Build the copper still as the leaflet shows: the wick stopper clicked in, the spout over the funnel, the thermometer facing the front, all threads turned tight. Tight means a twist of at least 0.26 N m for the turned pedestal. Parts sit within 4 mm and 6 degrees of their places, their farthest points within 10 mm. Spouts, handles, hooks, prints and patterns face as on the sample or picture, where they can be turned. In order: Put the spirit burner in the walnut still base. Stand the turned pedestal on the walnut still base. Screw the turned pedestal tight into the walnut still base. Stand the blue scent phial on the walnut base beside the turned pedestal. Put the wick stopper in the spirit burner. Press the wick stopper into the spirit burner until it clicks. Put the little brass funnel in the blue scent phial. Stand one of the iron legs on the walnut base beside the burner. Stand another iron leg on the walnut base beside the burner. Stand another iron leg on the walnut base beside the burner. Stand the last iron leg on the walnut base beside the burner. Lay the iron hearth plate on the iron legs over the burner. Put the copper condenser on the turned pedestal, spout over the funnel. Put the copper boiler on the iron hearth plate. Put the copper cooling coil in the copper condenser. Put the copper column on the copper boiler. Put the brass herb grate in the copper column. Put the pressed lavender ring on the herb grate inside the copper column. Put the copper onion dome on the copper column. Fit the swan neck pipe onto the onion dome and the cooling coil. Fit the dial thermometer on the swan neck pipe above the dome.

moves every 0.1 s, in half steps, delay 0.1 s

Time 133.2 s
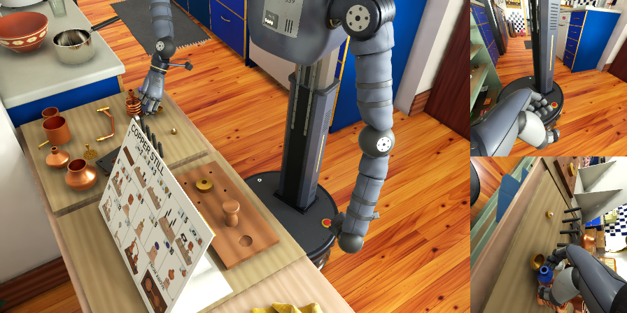C544 R421729552449585511511519403036t515521624i524572626m507572626r490540566l479539560e434623623 L602793465554579529548499413037t515479624i521428626m504427625r487427621l472425609e597689463

Rt500504500i500495500m500494500
Rt500499500i500497500m500499500
Rt500506499i500498499m500498499r500500499l500500499
Rt501512498i499496499m499496498r500500497l500500498
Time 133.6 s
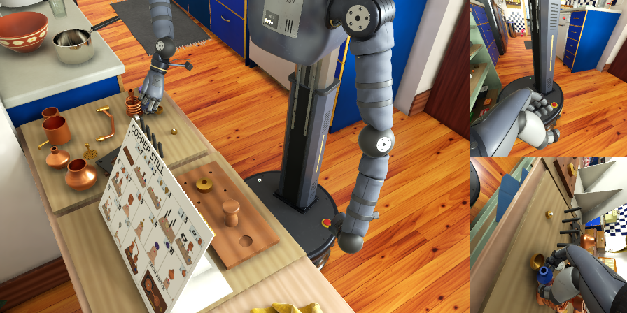C544 R421729552449585511511519403031t515522625i524568626m507568626r490540566l479539560e434622623 L602793465554579529548499413037t515479624i521428626m504427625r487427621l472425609e597689463

Rt501516496i499494498m499493497l501500497
Rr500500497
Rt501515496i499492498m500492497r500500497l501501497
Rr500500497
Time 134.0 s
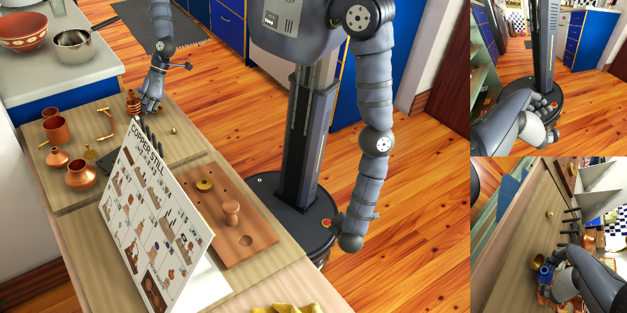C544 R421729552449585511511519403029t515524624i523568625m506568625r490540563l479539557e434622623 L602793465554579529548499413037t515479624i521428626m504427625r487427621l472425609e597689463

Rr500500497l500500498
Rt500515497r500501497l500500498
Rt500510498i500494499m500494498l500500498
Rr500501498l500501498
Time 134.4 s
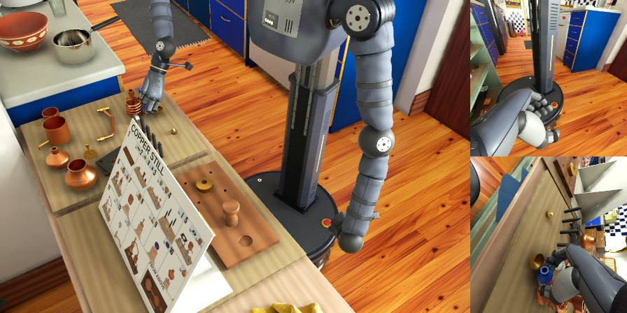C544 R421729552449585511511519403029t515524624i523568625m506568625r490540559l479540554e434622623 L602793465554579529548499413037t515479624i521428626m504427625r487427621l472425609e597689463

R503488498t500511498r500501498l500501498
R512470497i499495499
R518458491499504494500
R525458483496514486500r500501499l500501499
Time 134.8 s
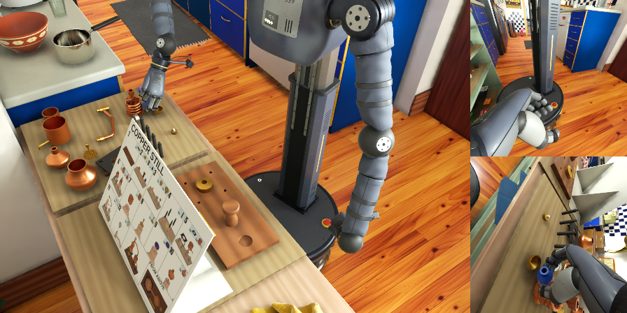C544 R423725552449585511511519402029t515523624i524568625m507568625r490541557l478541552e435621624 L602793465555579529548499413037t515479624i521428626m504427625r487427621l472425609e597689463

R530466473493522481500
R531476465491526477500
R531486463490526476500r500502499
R529492464490526476500
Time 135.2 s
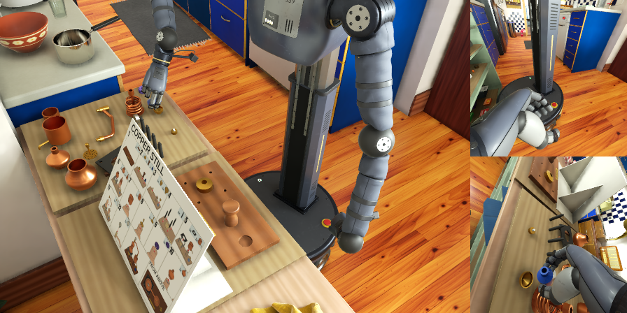C544 R429719546465593513497513401029t515523624i524568625m507568625r490542556l478542551e435619625 L602793465554579529548499413037t515479624i521428626m504427625r487427621l472425609e597689463

R528494465488528477500
R525496468488528477500
R524498469487526478500
R522498470487526478500
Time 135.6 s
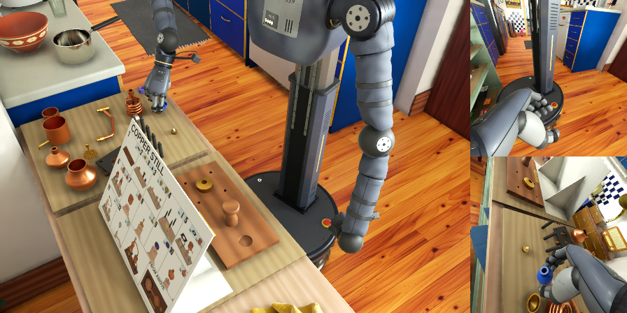C544 R436718538484598510479507403029t515523624i524568625m507568625r490544555l478542551e433622622 L602793465554579529548499413037t515479624i521428626m504427625r487427621l472425609e597689463

R523500472487528478500
R523500472485528479500
R523500472486526480500
R521502473485526479500e493512488
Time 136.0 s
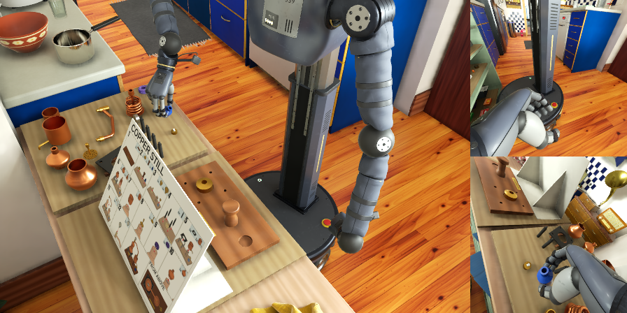C544 R442718532502600501459501409029t515523624i524568625m507568625r490544555l478542551e432626620 L602793465554579529548499413037t515479624i521428626m504427625r487427621l472425609e597689463

R521504473483528480500e493514488
R521504473483528480500
R522504475483528480500
R520504474482528483500
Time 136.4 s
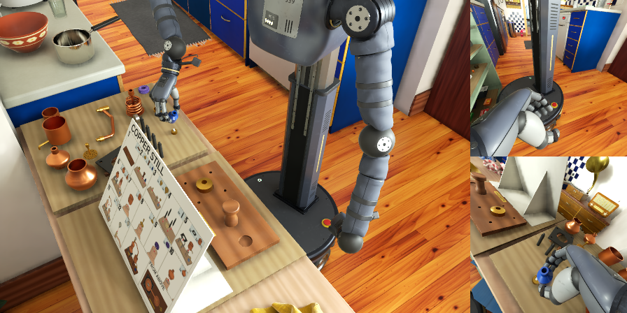C544 R447718525516598487442499419029t515523624i524568625m507568625r490544555l478542551e431629617 L602793465554579529548499413037t515479624i521428626m504427625r487427621l472425609e597689463

R521508473482526483500
R522508470481526481500
R520510472480528482500t502512498m500495499
R520512472481528484500
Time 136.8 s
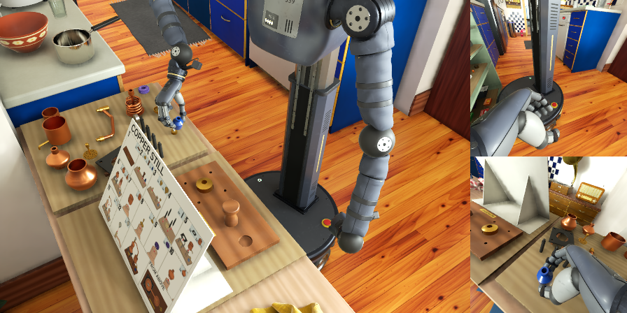C544 R452720518525592470426498433029t515523624i524568625m507568625r490544555l478542551e431636615 L602793465554579529548499413037t515479624i521428626m504427625r487427621l472425609e597689463

R519516470481528484500
R517520466479528485500
R514526468479526485500
R508528470480524486500
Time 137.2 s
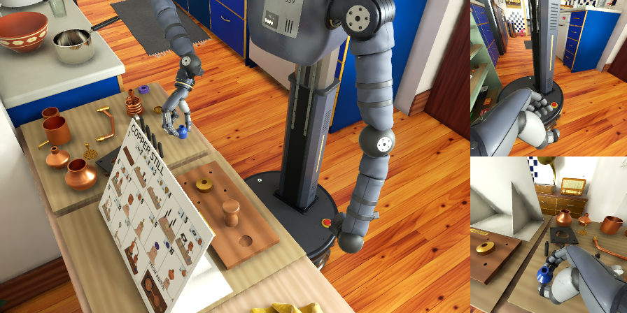C544 R456723511527583451414499450029t516524625i524568626m507568626r490544555l478542551e433646612 L602793465554579529548499413037t515479624i521428626m504427625r487427621l472425609e597689463

R503522477485518490500e511536484
R501510490
R501502497
hold
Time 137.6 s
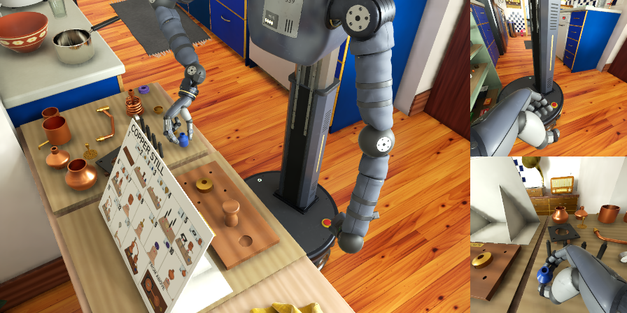C544 R457727507526576441409500459029t516524625i524568626m507568626r490544555l478542551e436654609 L602793465555579529549499413037t515479624i521428626m504427625r487427621l472425609e597689463

hold
R500502500503500501500
R500506500505500501500
R501510502507500500500
R501510502507500500500
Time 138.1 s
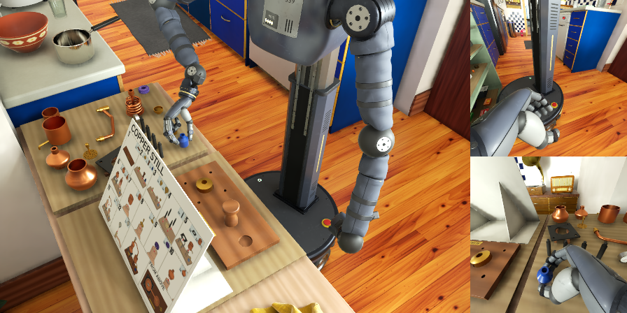C544 R457728507526578443409500459029t516524625i524568626m507568626r490544555l478542551e436654608 L602793465554579529548499413037t515479624i521428626m504427625r487427621l472425609e597689463

hold
R500502500
R500504500
R500506500
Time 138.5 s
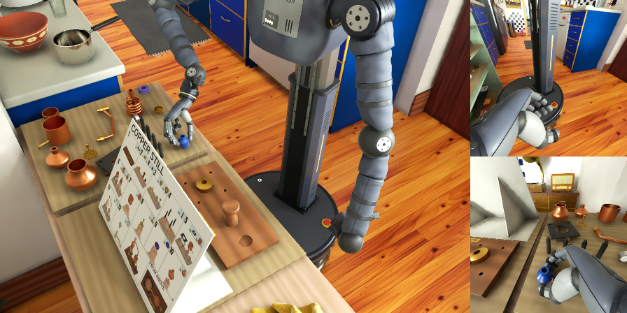C544 R457729507526580445409501459029t516524625i524568626m507568626r490544555l478542551e436655607 L602793465554579529548499413037t515479624i521428626m504427625r487427621l472425609e597689463

R500506500
R500506500
hold
hold
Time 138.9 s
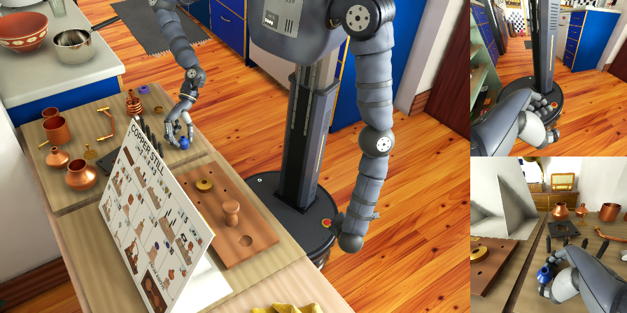C544 R457731507526579445409501459029t516524625i524568626m507568626r490544555l478542551e436656607 L602793465554579529548499413037t515479624i521428626m504427625r487427621l472425609e597689463

Rt500509498i499495499
Rt500503500i500498500m500498500
Rt500499500i500501500m500501500
Rt500498500i500502500m500502500
Rt500497500i500504500m500504500
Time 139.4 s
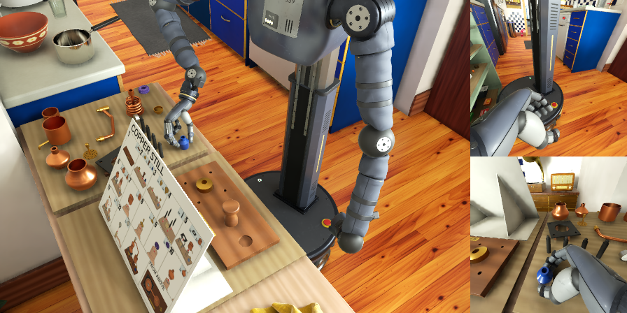C544 R457731507526579445409501459032t516522625i524569626m507569626r490544555l478542551e436656607 L602793465554579529548499413037t515479624i521428626m504427625r487427621l472425609e597689463

Rt500496500i500505500m500505500
Rt500490500i500511500m500511500r500498504l501498504
Rt500493500l500499503
Rm499506499r500498507l501498506
